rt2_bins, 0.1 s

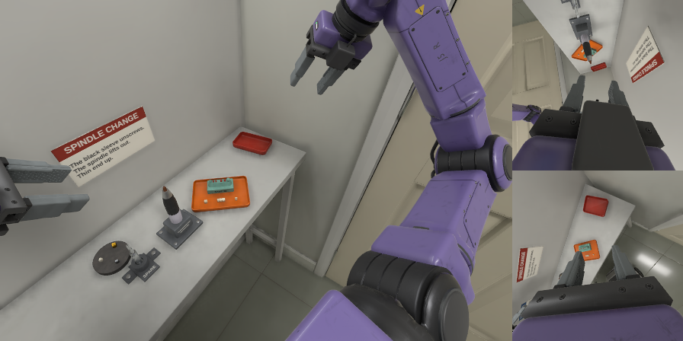R 397 -455 322, 48 1 -88, -58 -75 -32, 52. L 464 -5 275, 29 -65 -70, 93 4 36, 46. Base. Camera 111 -55 532, 54 -48 -69, -67 -75 0

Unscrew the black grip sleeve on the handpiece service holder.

0 129 136 131 124 124 140 145 130 121 125 141 127 120 130 128 128 128
